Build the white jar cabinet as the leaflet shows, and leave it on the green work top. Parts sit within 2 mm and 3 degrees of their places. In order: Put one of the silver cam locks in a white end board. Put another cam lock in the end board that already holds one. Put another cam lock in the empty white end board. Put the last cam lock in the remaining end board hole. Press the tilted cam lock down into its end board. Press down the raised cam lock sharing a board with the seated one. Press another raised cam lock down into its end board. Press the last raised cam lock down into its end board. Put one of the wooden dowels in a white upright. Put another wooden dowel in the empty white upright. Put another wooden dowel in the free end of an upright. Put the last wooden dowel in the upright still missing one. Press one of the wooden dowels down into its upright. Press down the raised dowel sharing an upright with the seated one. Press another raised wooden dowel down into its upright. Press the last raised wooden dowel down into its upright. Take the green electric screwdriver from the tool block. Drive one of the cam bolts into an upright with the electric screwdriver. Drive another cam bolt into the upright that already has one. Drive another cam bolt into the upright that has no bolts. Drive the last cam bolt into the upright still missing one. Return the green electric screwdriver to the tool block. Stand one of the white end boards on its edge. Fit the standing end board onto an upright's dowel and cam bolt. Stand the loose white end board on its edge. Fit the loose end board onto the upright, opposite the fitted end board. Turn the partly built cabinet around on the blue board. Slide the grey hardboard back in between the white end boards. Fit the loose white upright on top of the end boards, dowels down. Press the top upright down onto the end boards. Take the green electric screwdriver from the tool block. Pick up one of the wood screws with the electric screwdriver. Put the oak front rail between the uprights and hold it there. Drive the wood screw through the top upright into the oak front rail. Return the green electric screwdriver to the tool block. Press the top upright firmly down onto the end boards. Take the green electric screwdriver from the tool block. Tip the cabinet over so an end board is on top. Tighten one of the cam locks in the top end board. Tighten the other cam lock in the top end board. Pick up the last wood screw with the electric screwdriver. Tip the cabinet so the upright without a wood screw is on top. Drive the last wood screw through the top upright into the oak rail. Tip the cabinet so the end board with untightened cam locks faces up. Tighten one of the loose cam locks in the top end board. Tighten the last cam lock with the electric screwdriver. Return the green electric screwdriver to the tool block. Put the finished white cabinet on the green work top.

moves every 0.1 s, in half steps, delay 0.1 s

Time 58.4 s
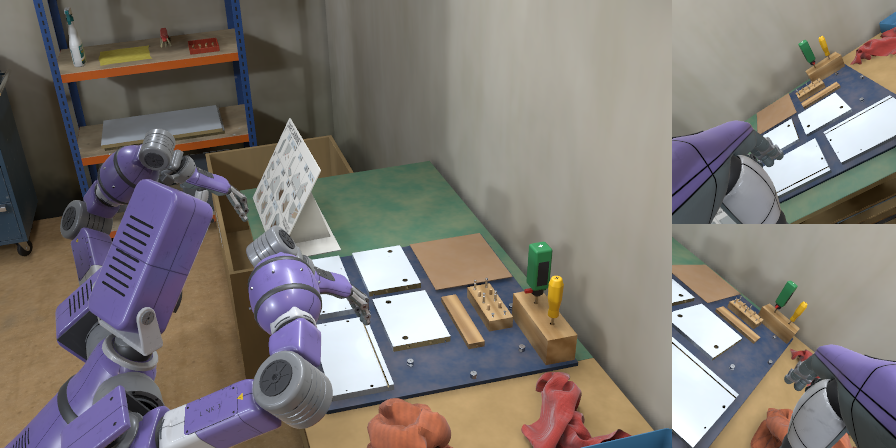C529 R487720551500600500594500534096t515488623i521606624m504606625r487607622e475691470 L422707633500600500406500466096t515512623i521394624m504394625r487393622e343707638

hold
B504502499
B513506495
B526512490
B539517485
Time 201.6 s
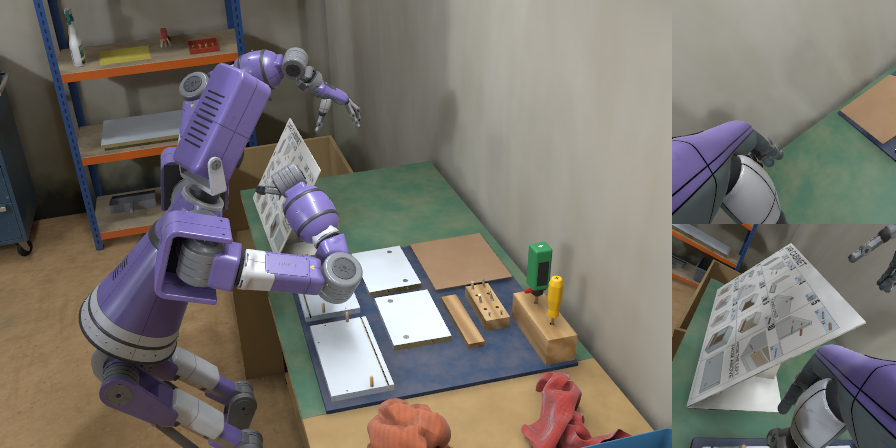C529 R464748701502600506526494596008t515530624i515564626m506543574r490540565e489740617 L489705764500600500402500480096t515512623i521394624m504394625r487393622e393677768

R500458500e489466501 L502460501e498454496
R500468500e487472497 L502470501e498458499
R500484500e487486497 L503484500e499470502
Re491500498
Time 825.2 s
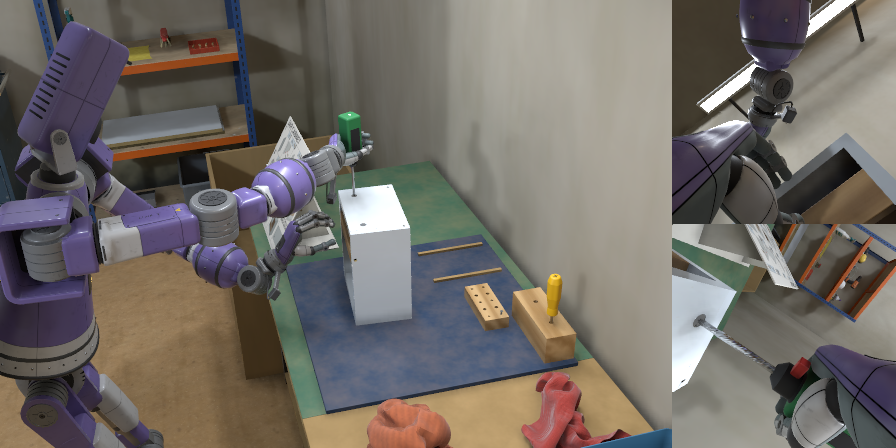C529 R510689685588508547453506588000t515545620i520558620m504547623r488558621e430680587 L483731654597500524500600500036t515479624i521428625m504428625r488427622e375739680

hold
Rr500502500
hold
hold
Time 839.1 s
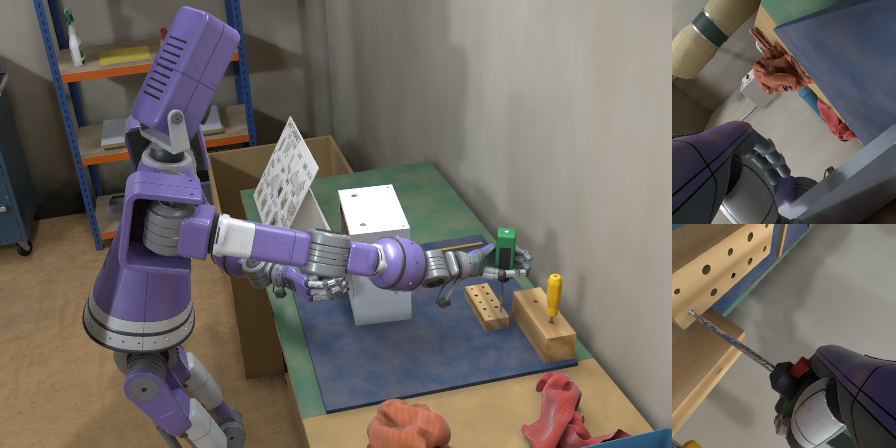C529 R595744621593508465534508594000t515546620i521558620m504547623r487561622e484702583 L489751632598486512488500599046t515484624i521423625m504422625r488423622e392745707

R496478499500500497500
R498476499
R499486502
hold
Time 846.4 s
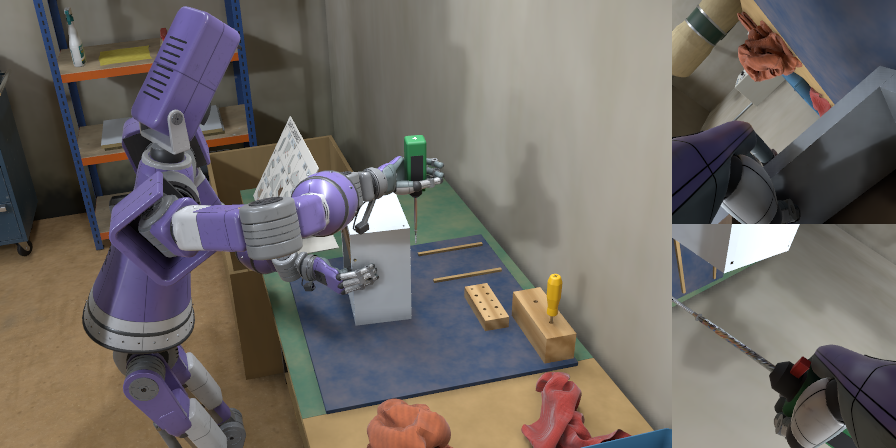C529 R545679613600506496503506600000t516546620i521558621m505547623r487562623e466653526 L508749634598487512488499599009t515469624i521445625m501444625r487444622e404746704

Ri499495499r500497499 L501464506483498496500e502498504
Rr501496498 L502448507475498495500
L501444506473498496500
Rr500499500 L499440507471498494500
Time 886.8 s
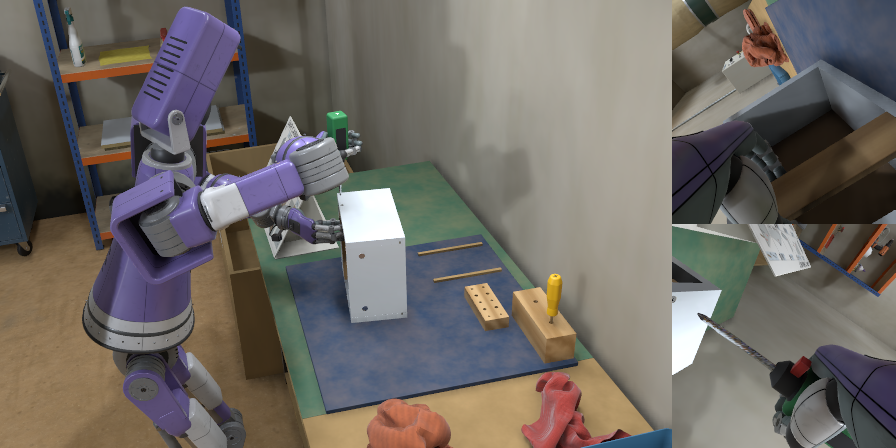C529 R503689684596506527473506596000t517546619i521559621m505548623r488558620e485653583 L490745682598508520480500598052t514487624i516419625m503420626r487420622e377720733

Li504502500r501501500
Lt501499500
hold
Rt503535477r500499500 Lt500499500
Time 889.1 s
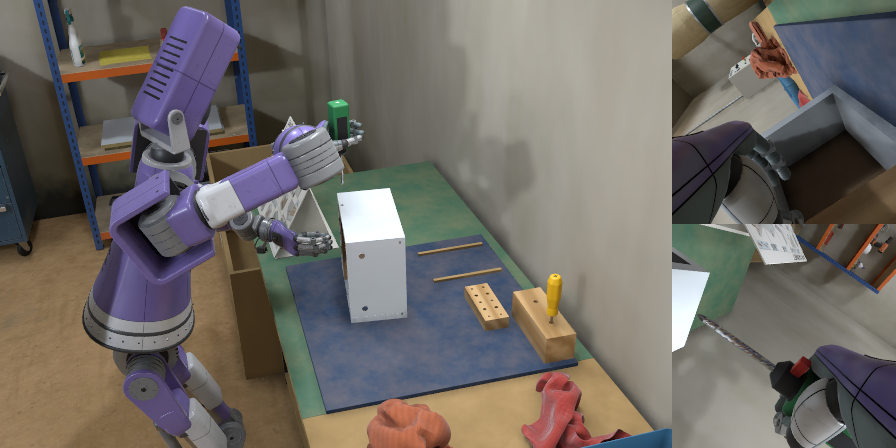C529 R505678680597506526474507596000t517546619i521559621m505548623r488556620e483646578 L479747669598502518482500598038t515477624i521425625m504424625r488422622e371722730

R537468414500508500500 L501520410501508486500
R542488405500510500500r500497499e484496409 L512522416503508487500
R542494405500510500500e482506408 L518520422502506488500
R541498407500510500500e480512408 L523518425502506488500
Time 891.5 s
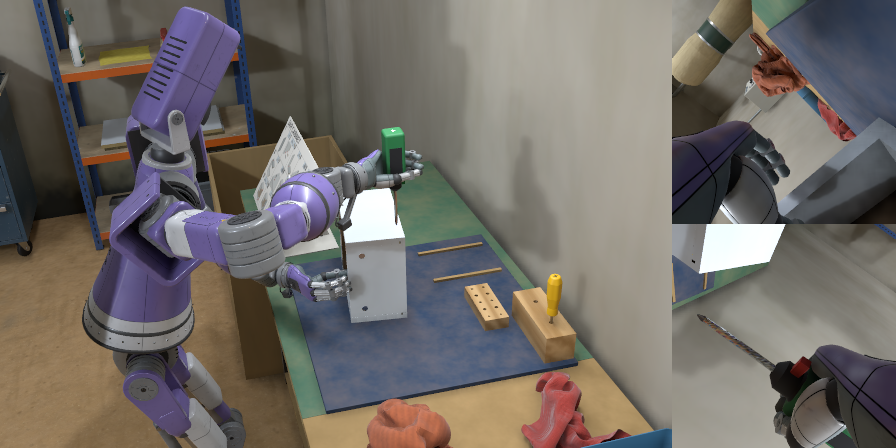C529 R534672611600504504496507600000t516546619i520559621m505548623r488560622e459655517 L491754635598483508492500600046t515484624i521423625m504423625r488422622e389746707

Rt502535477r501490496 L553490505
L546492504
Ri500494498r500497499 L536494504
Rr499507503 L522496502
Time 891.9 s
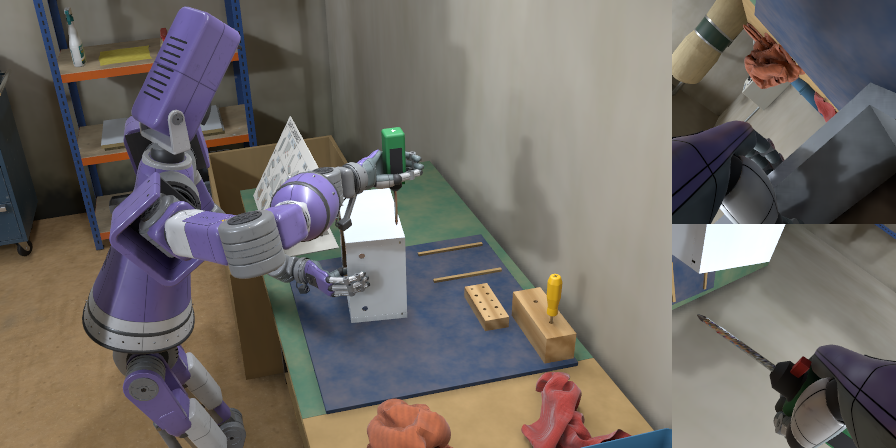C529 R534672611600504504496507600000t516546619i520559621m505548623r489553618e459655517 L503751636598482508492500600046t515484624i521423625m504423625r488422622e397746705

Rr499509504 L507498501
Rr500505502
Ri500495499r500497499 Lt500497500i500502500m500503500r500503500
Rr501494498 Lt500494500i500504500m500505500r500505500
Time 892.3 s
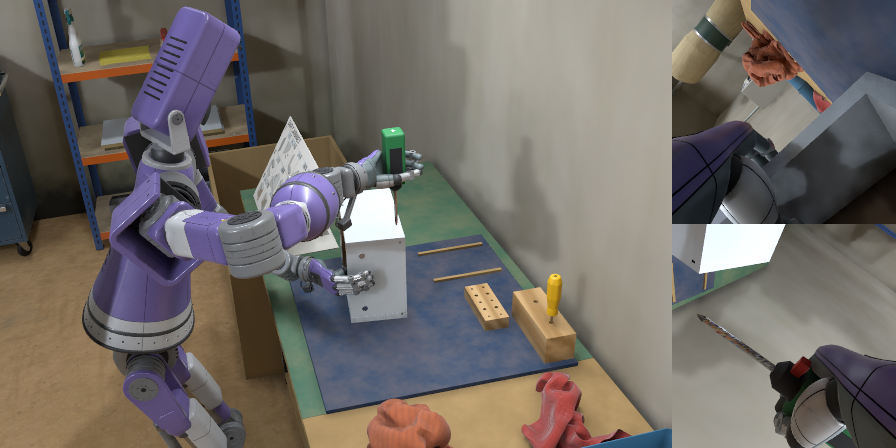C529 R534672611600504504496507600000t516546619i520559621m505548623r488561622e459655517 L505751637598483508492500600046t515484624i521423625m504423625r488422622e400746705

Lr500505500
Rr500502501 Lt500495500i500504500m500505500r500505500
Rr499506502 Lt500496500i500504500m500505500r500505500
Lt500496500i500504500m500505500r500505500
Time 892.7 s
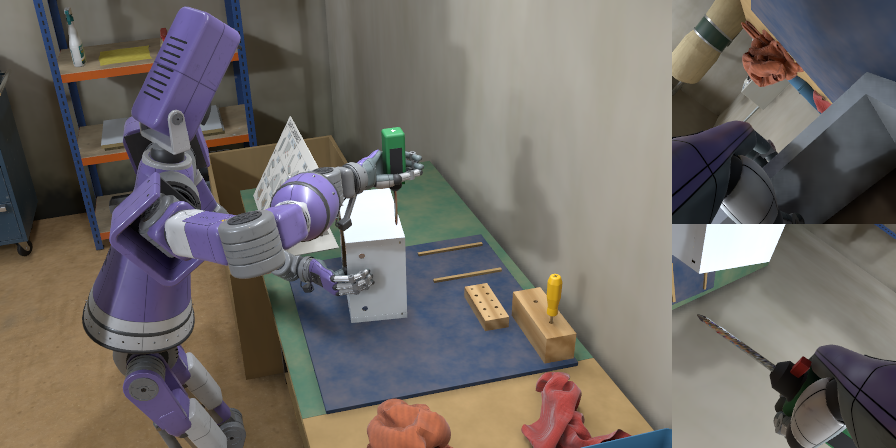C529 R534672611600504504496507600000t516546619i521559621m505548623r488557621e459655517 L505751637598483508492500600035t515478624i521427625m504429625r488428622e400746705

Rr500501500 Lt500496500i500504500m500505500r500505500
Rr501495498 Lt500496500i500504500m500505500r500505500
Rm500488495r501493497 Lt500496500i500504500m500505500r500505500
Lt500496500i500504500m500505500r500506500
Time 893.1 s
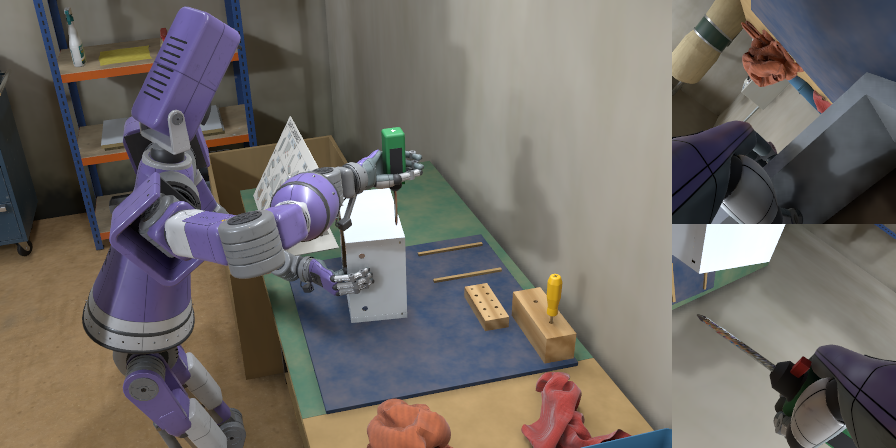C529 R534672611600504504496507600000t516546619i521559621m505548623r488559621e459655517 L505751637598483508492500600026t515474624i521432625m504434625r488433622e399746705

Rm500488494r500501500 Lt500496500i500504500m500505500r500506500
Rt501535477m500487493r499504502 Lt500496500i500504500m500505500r500506500
Lt500501500i500504500m500505500r500506500
Rr500499500 Li500504500m500505500r500506500
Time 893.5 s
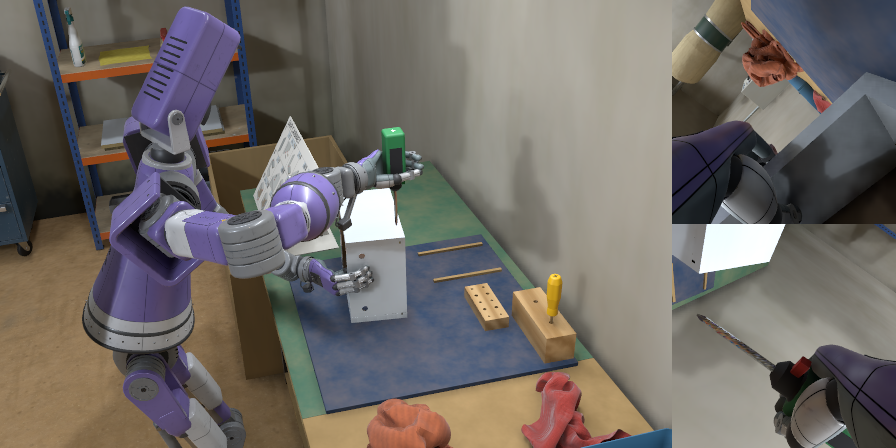C529 R534672611600504504496507600000t516546619i521559621m505548623r488558621e459655517 L505751637598483508492500600016t515470625i521437625m504441625r488441622e399746705

Rr500499499 Li500504501m500501500r500501499
Li500504501m500499500r500500499
Rr500501500 Li500505500
Rr500499500 Li500507500
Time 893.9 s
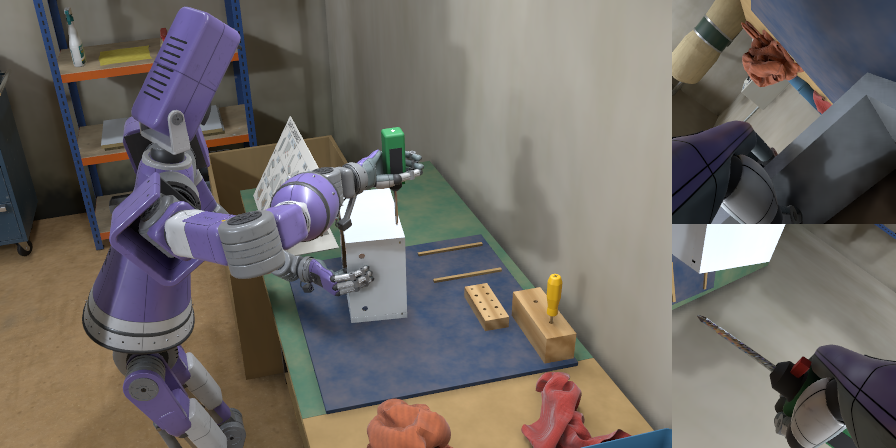C529 R534672611600504504496507600000t516546619i521559621m504548623r488557620e459655517 L505751636598483508492500600015t515472625i521442626m504442626r488443622e399746705

Lt500497499i500504499m500501499
Lt502478493i500513494m500507497r500503499
Rr500502501 Lt504461482i499523488m501512494r500505498
Lt507451471i498530482m501515492r501507497
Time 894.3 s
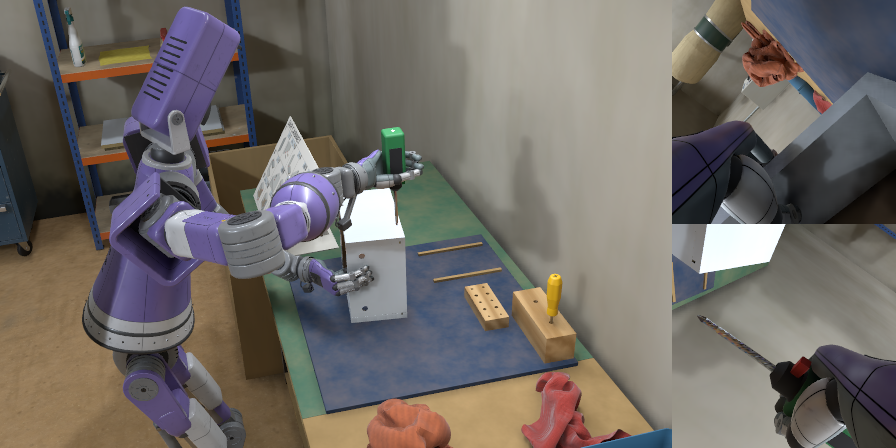C529 R534672611600504504496507600000t516546619i521559621m504548623r488556620e459655517 L505751637598483508492500600011t516470624i521444626m504443625r487443621e399746705

Lr501507497
Li499531482m501515492
hold
Rm501488494r500499499
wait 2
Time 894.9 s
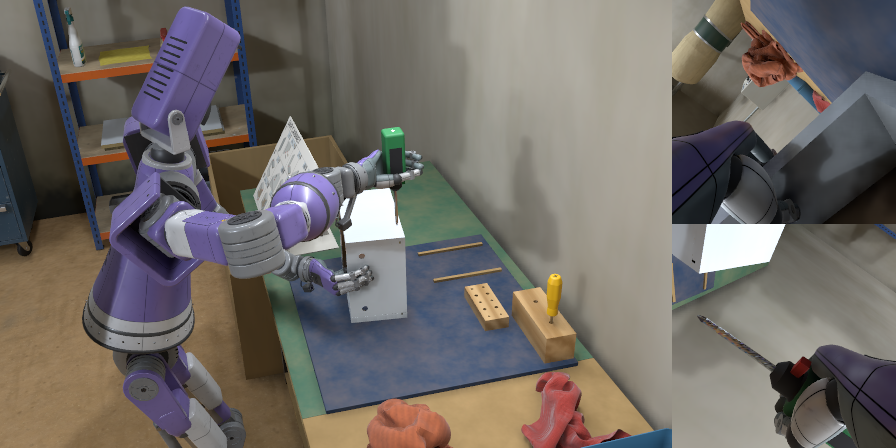C529 R534672611600504504496507600000t516546619i521559621m504548623r488558621e459655517 L505751637598483508492499600009t515468624i521444626m504444624r488443621e399746705

Rr500497499
hold
L497498500
Ri500494498r500503501
Rm501487494r500505502
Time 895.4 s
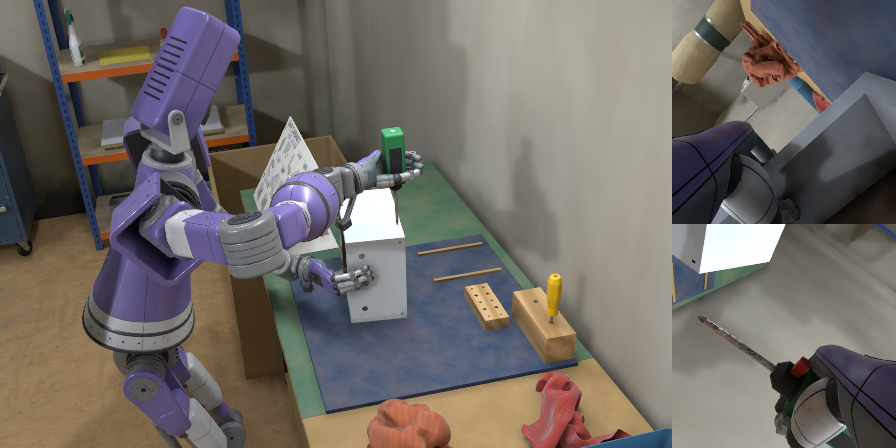C529 R534672611600504504496507600000t515546619i520559621m504548623r488555619e459655517 L505751637598483508492499600009t515468624i521444626m504444624r488443621e399746705

hold
Ri500495499r500498499
L499490502493498499500
Rt502535477m500487493r500495498 L500474503486498499500
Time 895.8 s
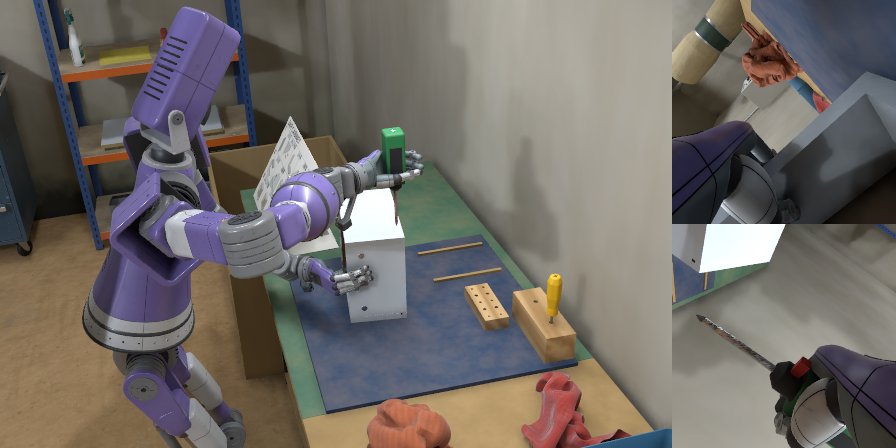C529 R534672611600504504496507600000t516546619i521559621m505549623r488560621e459655517 L505751637598483508492499600009t515468624i521444626m504444624r488443621e399746705

Rr500499500 L502456504481498498500i498530483r501508497
Rr500501501 L503444505477498497500
Rr500504502 L503438505473496496500
L504434508470496496500
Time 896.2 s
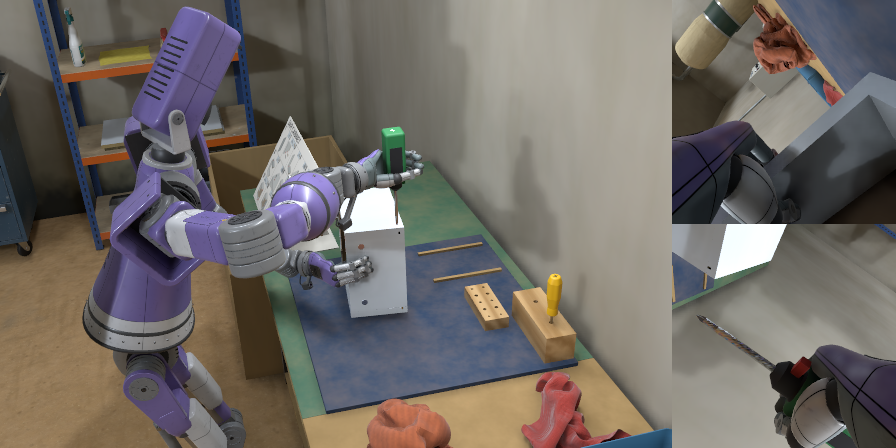C529 R534672612600504504496507600000t516546619i521559621m505548623r488556620e459655517 L505745638598483512490511599009t516469624i521445625m504444624r488444621e399746705

L504434511468496495500
Rr500500499 L504438514467496496500
L503440515467496496500
Rr500497499 L503444518467496493500
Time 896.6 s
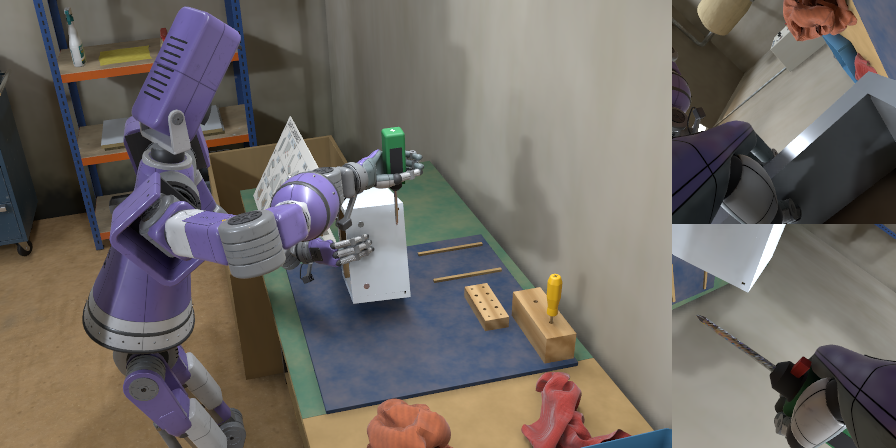C529 R534672611600504504496507600000t516546619i521559621m505548623r488559621e459655517 L506732641597484518488532594009t516469624i521445625m504444624r488444621e399747704

Rr500495498 L503450518467498493500
L503452521467498493500
Rr500501501 L503456521468496495500
Ri500494498r500505502 L504460524467496493500
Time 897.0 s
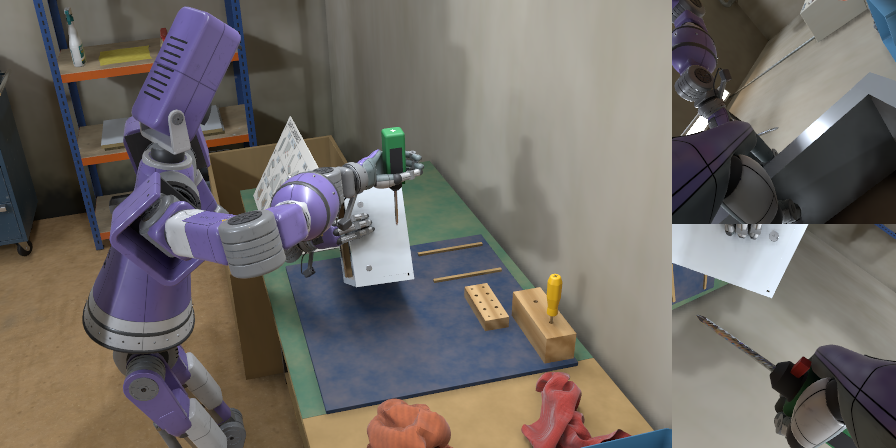C529 R534672611600504504496507600000t516546619i521559621m505548623r488555619e459655517 L507722645596486524487554583009t516469624i521445625m504444624r488444621e400747703

L505464525467496493500
L507468526468496492500t506452471i497528484
Rr500496499 L507472526468496492500
Ri499495499r501494498 L507476529468498492500
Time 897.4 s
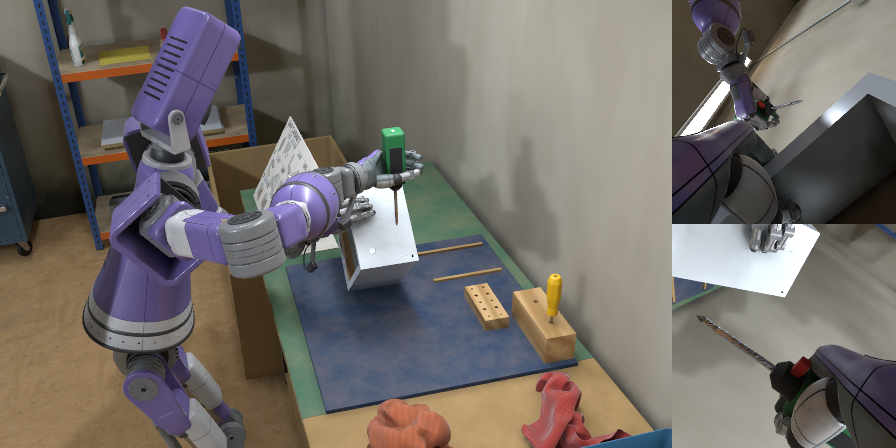C529 R534672611600504504496507600000t516546619i521559621m505548623r488559621e459655517 L508716650595488530487570570009t516469624i521445625m504444624r488444621e401747701

L509480530468498492500
Rr500505501 L510484532468496492500
Rr499508503 L507486532468496492500
Ri500494498r499505502 L505486532469496490500
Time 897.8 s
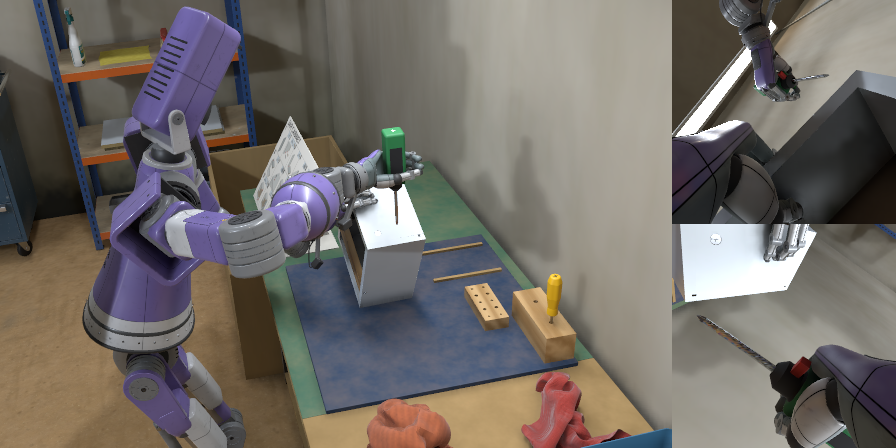C529 R534672612600504504496507600000t516546619i520559621m505548623r489555619e459655517 L510712658593492535489586549008t519469624i522445625m504447624r488449620e403748700

Rr500494498 L503490534469496490500t499451471i497530484m500508496r500501500
L504500537469496490500
Ri500495499r500496498 L504506539469494490500t495452471i497531483m501506497
Rr500506502 L502510538471494491500
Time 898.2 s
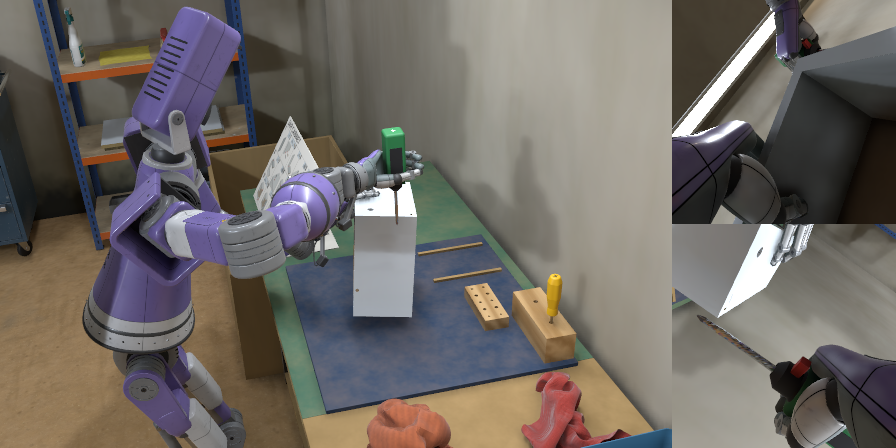C529 R534672611600504504496507600000t516546619i520559621m505548623r488555620e459655517 L511712665592496539493596528007t523469624i521444626m503449623r488451618e404749697

L500512534471496491500t498451471i498528484m502509495r500503499
Rr500503501 L499514530472496490500t502449470i498524486m500509495
Rr500494498 L499522523477498494500i498523487r501508496
L497520513485502496500
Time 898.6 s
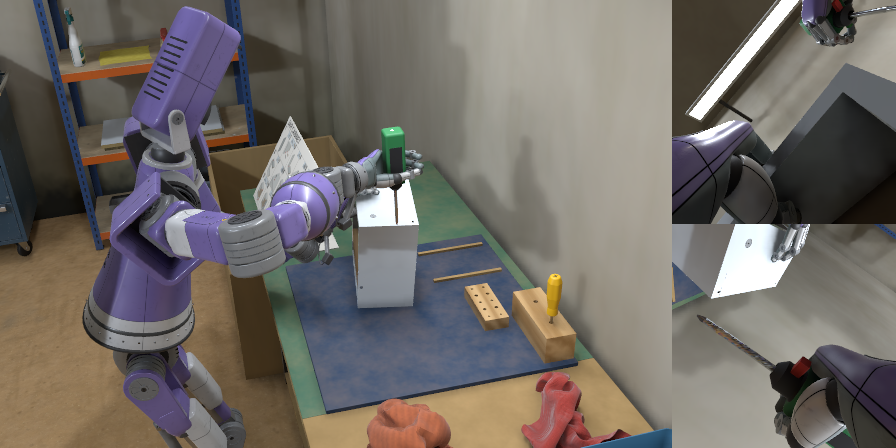C529 R534672612600504504496507600000t516546619i520559621m505548623r488560621e459655517 L511715672591498542497600510009t515472624i521448625m506447624r487446621e404749695

L494518508493506499500
Ri500494498r500506502 L492518504497508500500
Rr500509503 L495514503
L498508499
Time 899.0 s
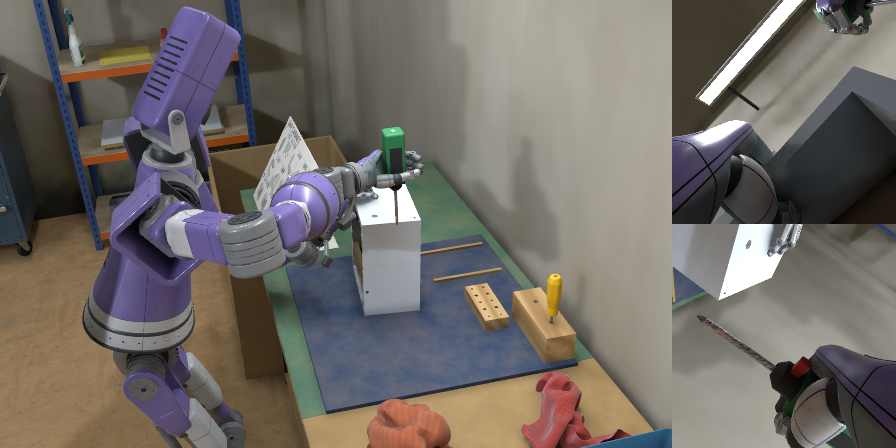C529 R534672611600504504496507600000t516546619i520559621m505548623r488555620e459655517 L511720675592500540500600500009t515472624i521448625m504447623r488447620e402749697

R500500500i500495499r500495498
Rr501490496
hold
R494498513500498500500r500501501
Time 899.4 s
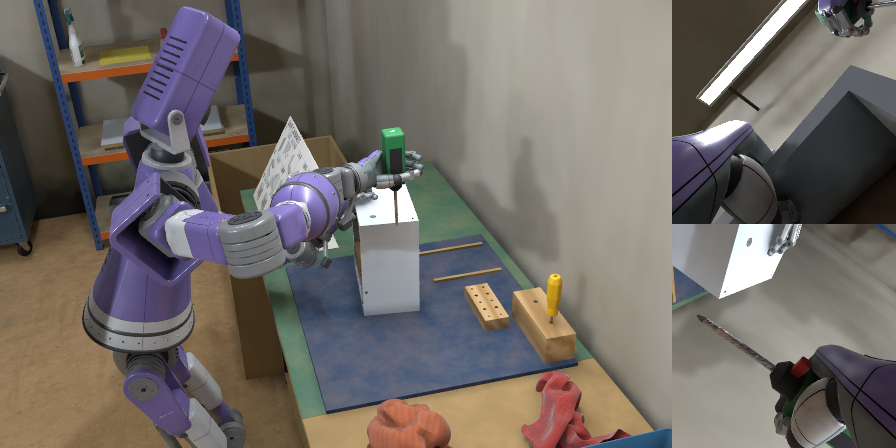C529 R534672611600504504496507600000t516546619i520559621m505548623r488556620e459655517 L510720675592500539500600500009t515470624i521446625m504446624r487446620e402749697

R488498537500496500500i500494498r499507503 L501500498r502509496
R479500566499492502500 Lt501472490i499513495m501506498r501505498
R473502589499488502500e545478558 L500500500500502500500t500499500i500499500m500501500r499500500
R470504600502486501500i500495499r500497499e549478569 Lt500501500m500499500r499499500
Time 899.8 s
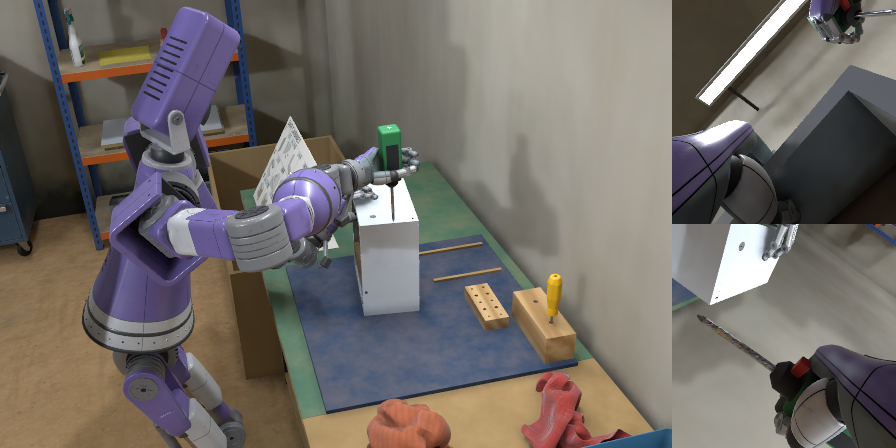C529 R532672619600504507493507599000t516546619i521559621m505548623r488559621e463654522 L510720675592500539500600500010t515471624i521446625m504446624r488446620e402749697

R469504604502486501500r501494498e548478573 L501502498t500501500i500498500m500498500r500498500
R469506604500488500500e548482581 Lt500501499i500498500m500497500r500497500
R469508601500488500500r500502500e544490582 Lt500501499i500498500m500497500r500497500
R474526585500488500500r499507502e538504570 Lt500504499i500489499m500491500r500491501
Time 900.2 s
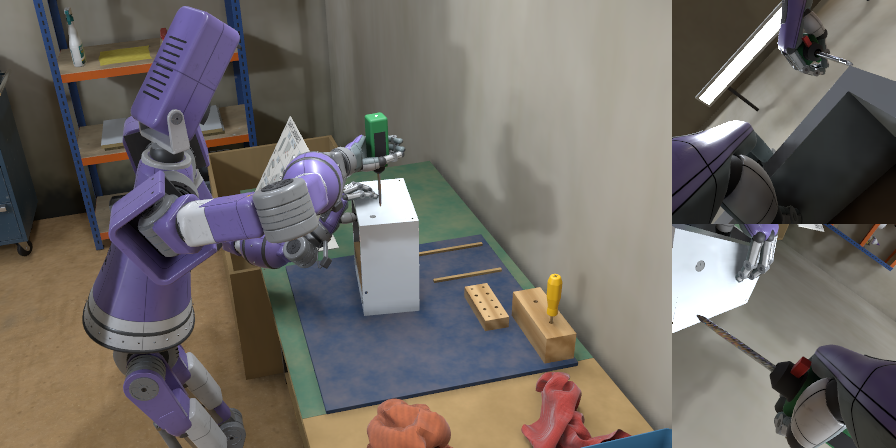C529 R526674640599504516484507598000t516546619i521559621m505548623r489555620e473649537 L511720675592500539500600500015t515473624i521443626m504443624r487444620e402749697

R484544551500492500500r499506502e530526545 Lt500508500i500482499m500484501r500488501
R492558522r500496499e524538525 Lt500506501i500485500m500487501r500487501
R498546506r501491497e515532510 Lt500503501i500493501m500493501
R500526500r501493497e506518505 L488498495t500499500
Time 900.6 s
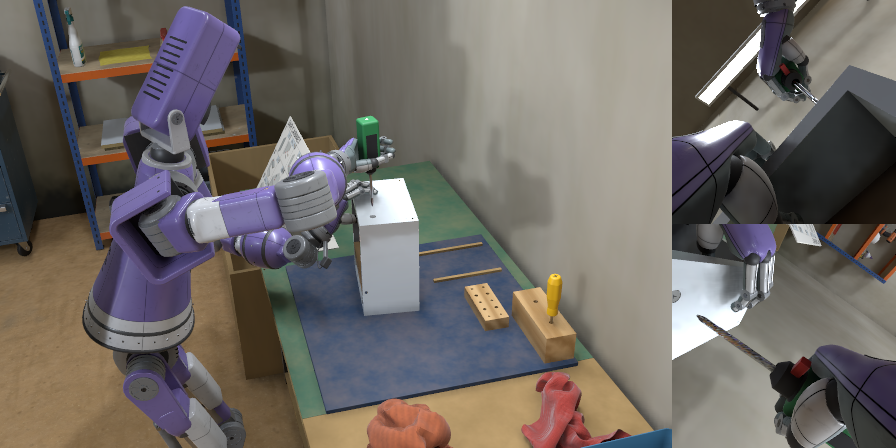C529 R522682653598504522478507597000t516546619i521559621m505548623r488560621e480654548 L511721675592500538500600500036t515480624i521428625m504429625r487432621e402749697

R498510499r500505501 L466498488
Rr499509503 L447500480
Rt503535477r499505502 L436502474
R500498500r500494498 L436500474
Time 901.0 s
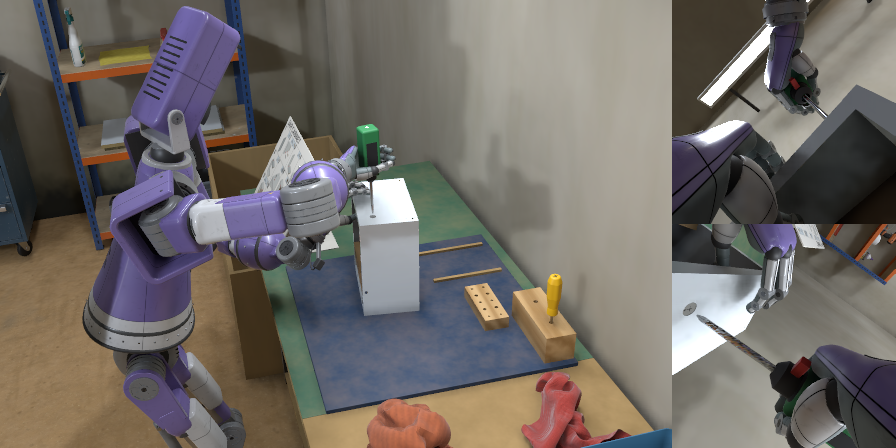C529 R522686653598504522478507597000t516546619i521559621m505548623r488557620e481656549 L506720673592500538500600500036t515479624i521427626m504428625r487428622e398749697

L444498477
L461498484
Rr500505502
Rr499508503
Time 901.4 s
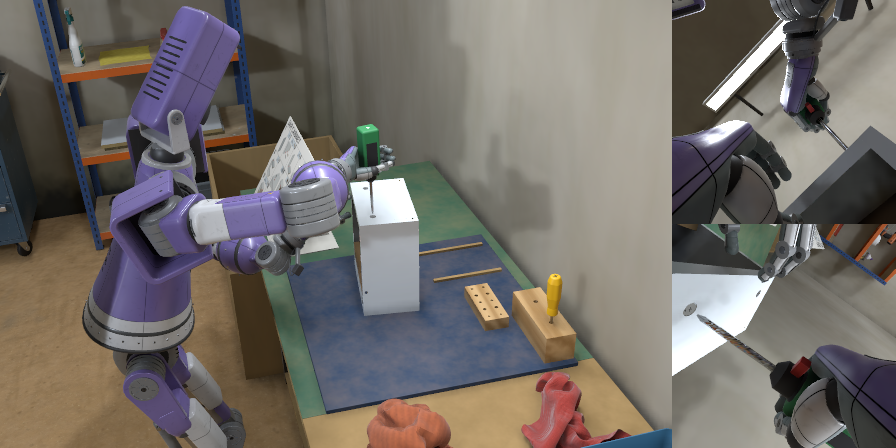C529 R522686653598504522478507597000t516546619i521559621m505548623r488554619e481656549 L493720668592500538500600500036t515479624i521427626m504428625r487428622e389750697

hold
Rr500498499 L500500500
R498502499r501492497
R498506499
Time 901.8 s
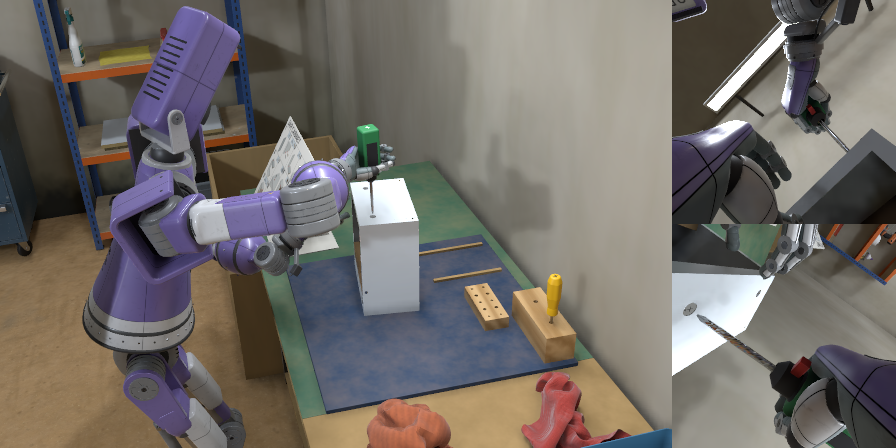C529 R522686653598504522478507597000t516546619i521559621m505548623r487561622e481656549 L493720668592500538500600500036t515479624i521427626m504428625r487428622e389750697

R498508499r500499500
R502508501i499494498r500507503
R500508503r499509503
R499506502r500504501
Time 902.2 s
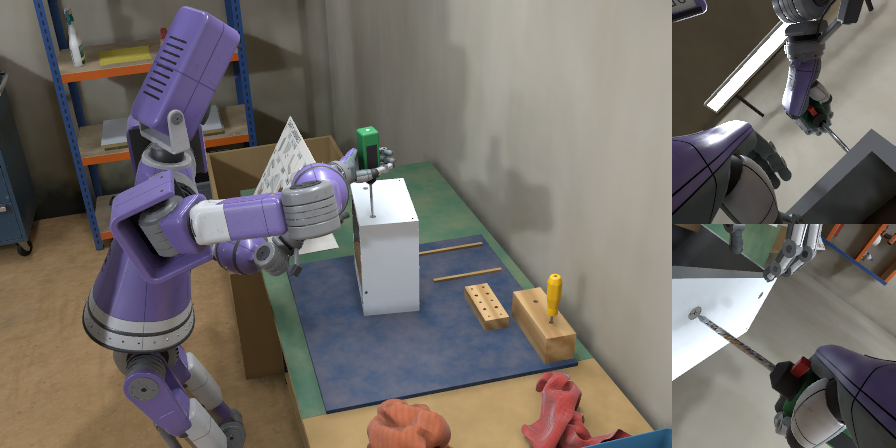C529 R522687653598504522478507597000t516546619i521559621m505548623r488557620e482658549 L493720668592500538500600500036t515479624i521427626m504428625r487428622e389750697

R500508500i500495499r500496498 L500500500
R500512500t502535477r501490496
R500516500
R500522500r500499500
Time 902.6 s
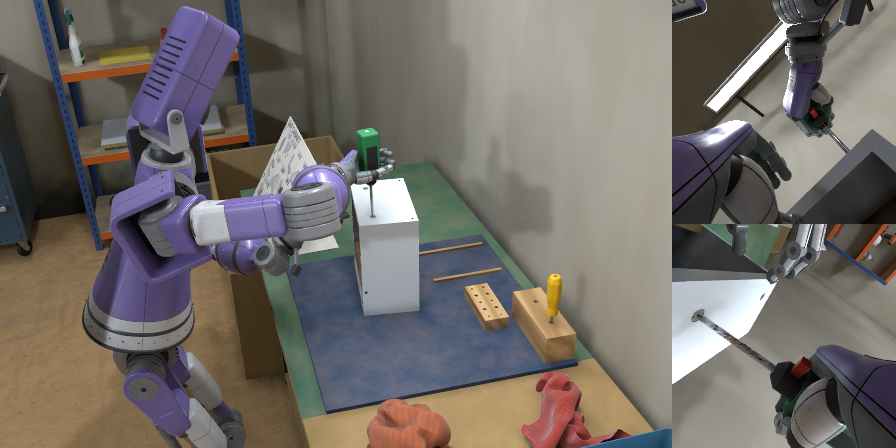C529 R522688653598504522478506597000t515546619i520559621m505548623r488557620e482659549 L493720668592500538500600500036t515479624i521427626m504428625r487428622e389750697

R500524500t503535477i500494498r499508503
R500520500
Rt507535476r500503501
Rt507535477i500495499r500495498
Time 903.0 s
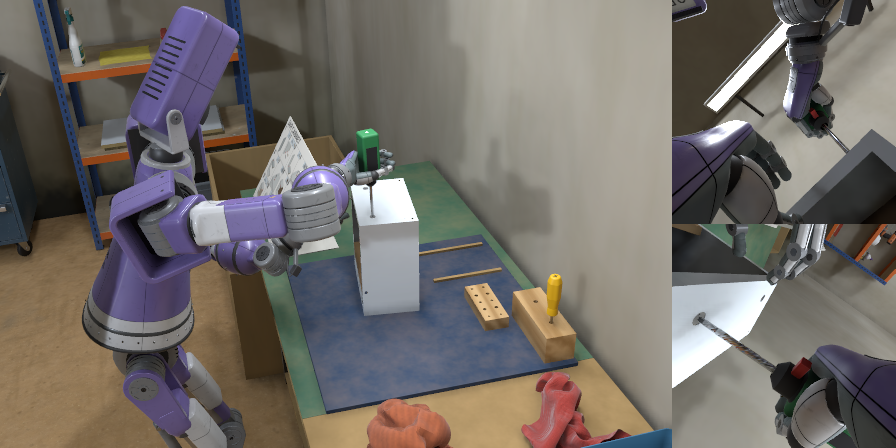C529 R522689653597505522478506597000t515546619i520559621m505548623r488560621e482659549 L493720668592500538500600500036t515479624i521427626m504428625r487428622e389750697

hold
hold
Rr500501501
hold
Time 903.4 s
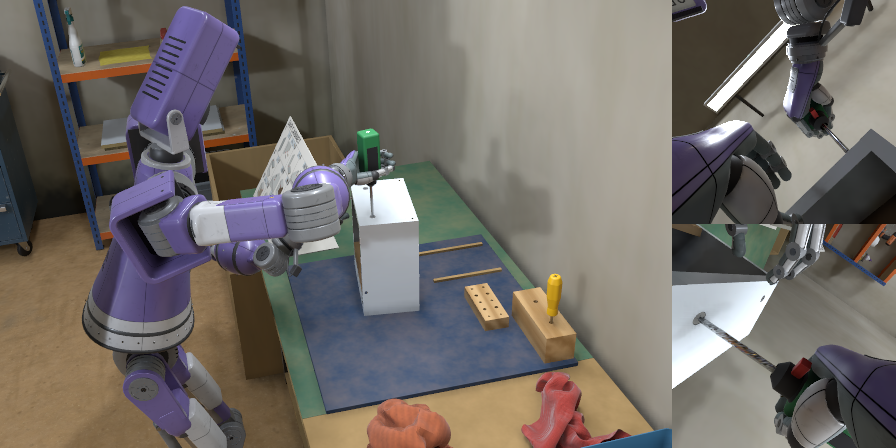C529 R522689653597505523477506597000t516546619i520559621m505548623r488555619e482659549 L493720667592500538500600500036t515479624i521427626m504428625r487428622e389750697

R498516499r500504501
R498506499r500504501
R500498500r500502500
R500490500r501495498
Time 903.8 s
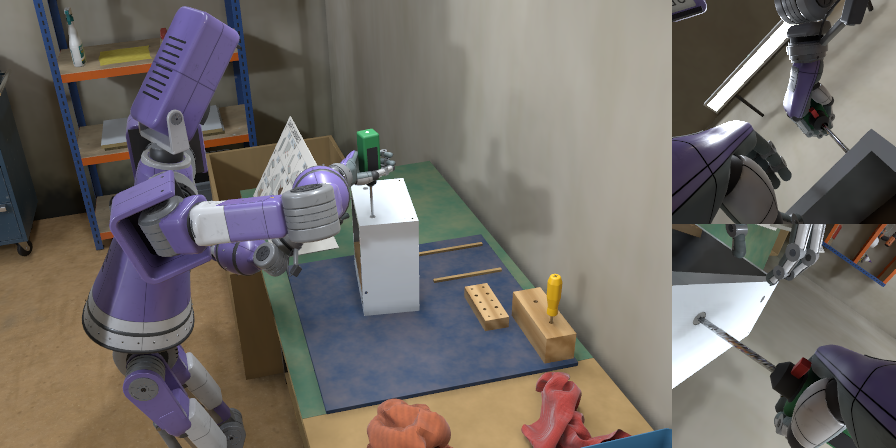C529 R522689653597505523477506597000t516546619i520559621m505548623r488559621e482659548 L493720668592500538500600500036t515479624i521427626m504428625r487428622e389750697

R497484500
R497478500e496482502
R498482499i500494498r500501501e496484502
R500492500r499504502e497492500
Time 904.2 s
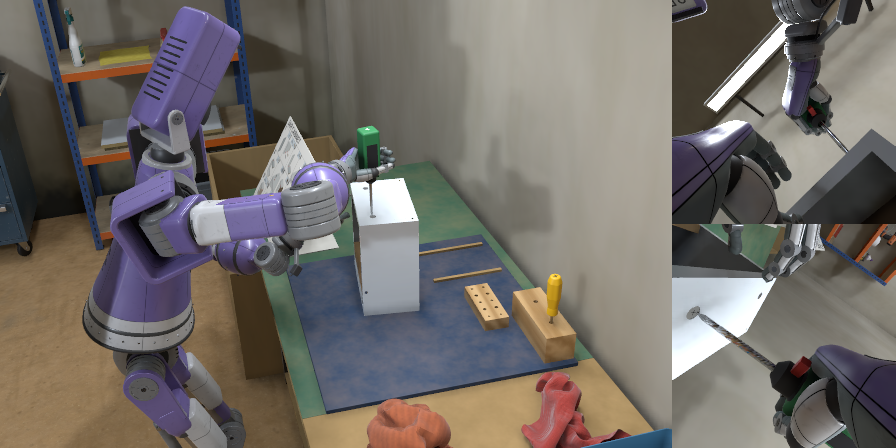C529 R522686653597504522478507597000t517546619i520559621m505548623r489555619e481657549 L493720668592500538500600500036t515479624i521427626m504428625r487428622e389750697

Re499498502
hold
hold
Ri500495499r500499500
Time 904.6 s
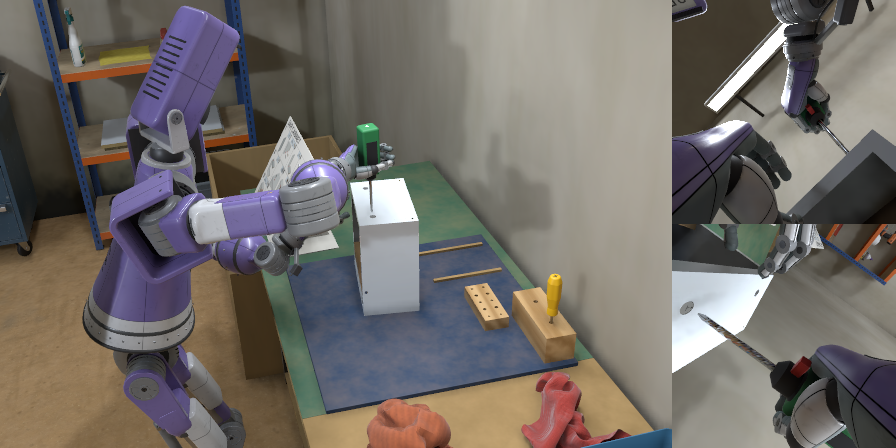C529 R522685653598504522478507597000t517546619i520559621m505548623r488558621e481656549 L493720668592500538500600500036t515479624i521427626m504428625r487428622e389750697

R500496500
R499482507502498501500
R498470519500494503500r500502500
R493476549499486502500
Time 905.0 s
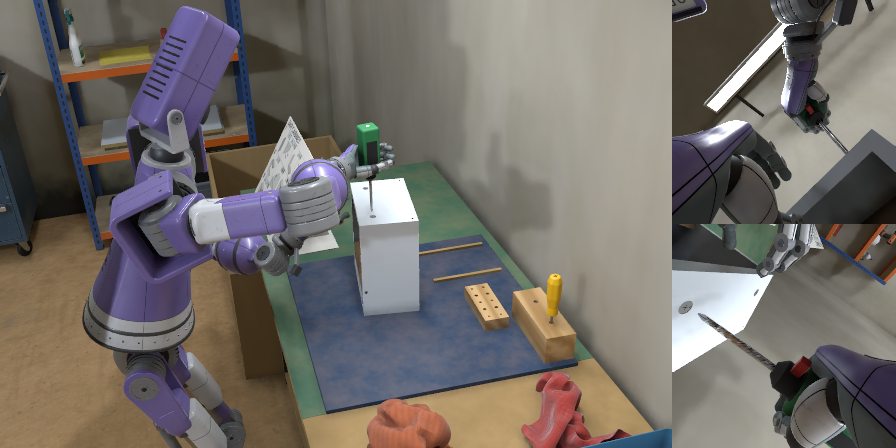C529 R522684654597504522477506597000t517546619i521559621m505548623r488558621e481655549 L493720668592500538500600500036t515479624i521427626m504428625r487428622e389750697

R491492578499478502500e515498548
R491504593500472503500t504535477r501495498e520508558
R491504596502470501500e519514559
R489504595500470500500
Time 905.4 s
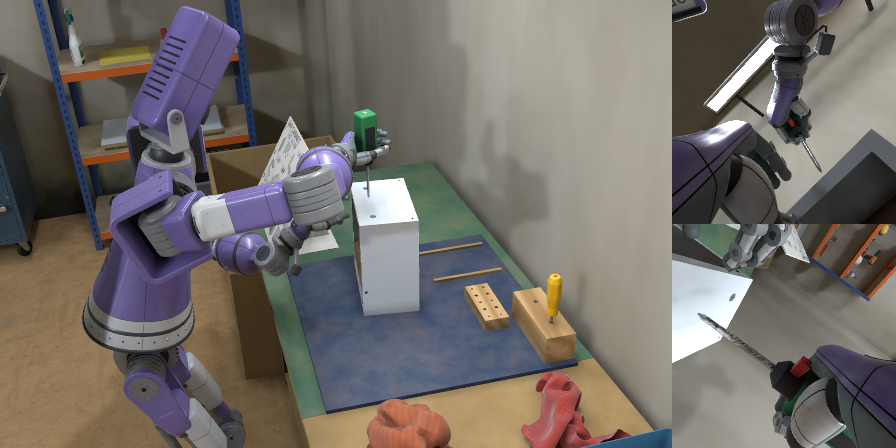C529 R520681669593505536464506593000t517546619i521559621m505548623r488559621e483654557 L493720668592500538500600500036t515479624i521427626m504428625r487428622e389750697

R487502595500472500500r500501501
R490508585500474503500r499504502
R491510570500478503500
R496516543500486500500t503535477r499504501
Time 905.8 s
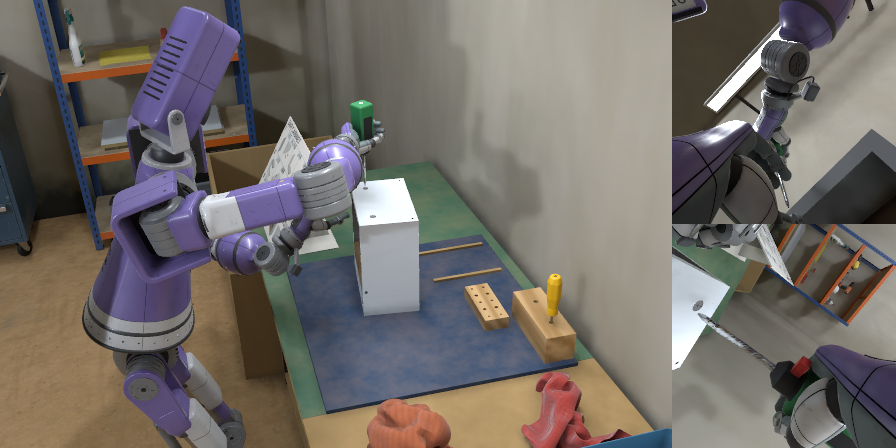C529 R518682687586505552448506585000t517546619i521559621m505548623r488556620e487659570 L493720668592500539500600500036t515479624i521427626m504428625r487428622e389750697

R498522519500492500500r500501500
R499514504r500498499
R500506500r501495498
R500500500
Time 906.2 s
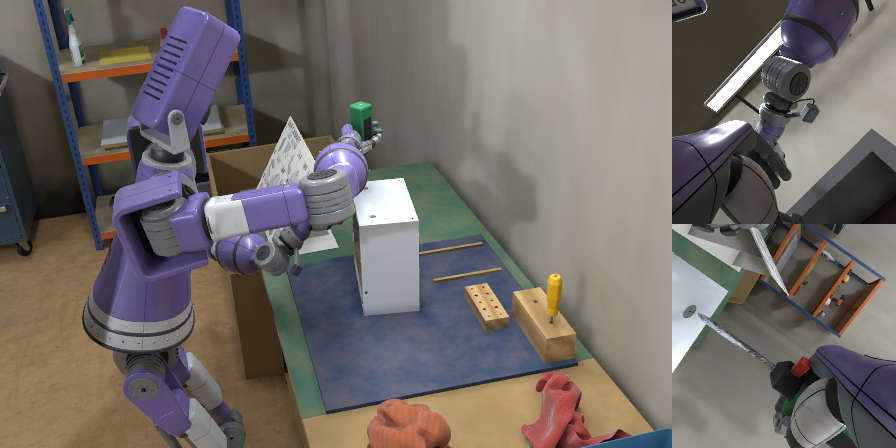C529 R517686695580505559440506580000t517546619i521559621m505548623r488559621e488665575 L493720668592500538500600500036t515479624i521427626m504428625r487428622e389750697

Rr500499500
Rr500503501
R503504500
R504508501
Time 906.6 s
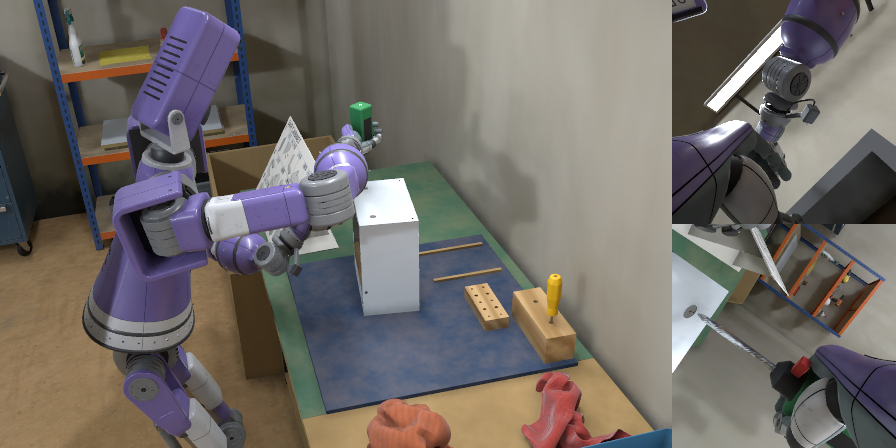C529 R517686695580505559440506580000t517546619i521559621m505548623r488557620e488665575 L493720668592500538500600500036t515479624i521427626m504428625r487428622e389750697

R503508503r500498499
R502506504r500496499
R502506501
R500508500r500500501
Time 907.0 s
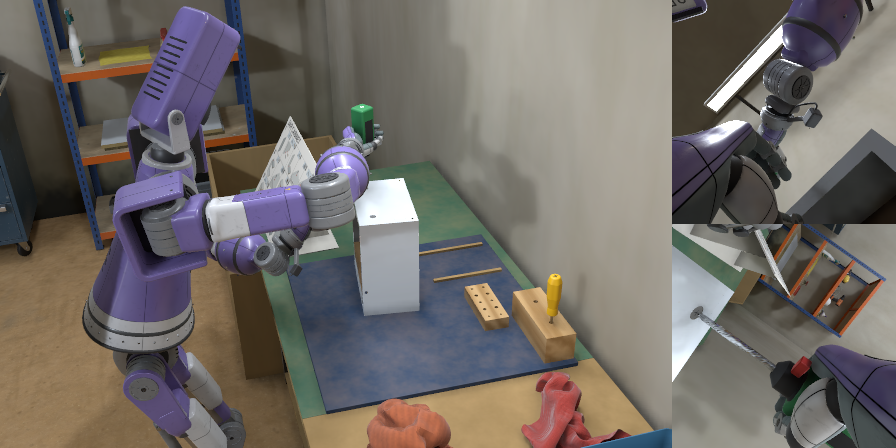C529 R517688696580505559440506580000t517546619i521559621m505548623r488556620e488667575 L493720668592500538500600500036t515479624i521427626m504428625r487428622e389750697

R498510499i500494498r499506502
R498512499r499508503
R500516500r500505501
R500522500t503535477r501496498
